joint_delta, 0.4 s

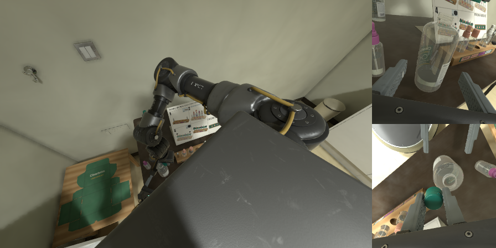R joints 81 10 -126 118 -60 -25 -118, 340 -122 190, 0 0 -100, 74 68 0, 27. L joints 10 20 -81 76 16 14 -158, 334 -50 79, 47 -86 -22, -88 -48 0, 83. Torso joints 929. Base. Head -44 54. Camera 102 -50 865, 42 -41 -81, -70 -72 0

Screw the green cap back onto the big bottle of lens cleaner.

R506466481434540538209490 L500500500502500498499500 B500500500 E501500
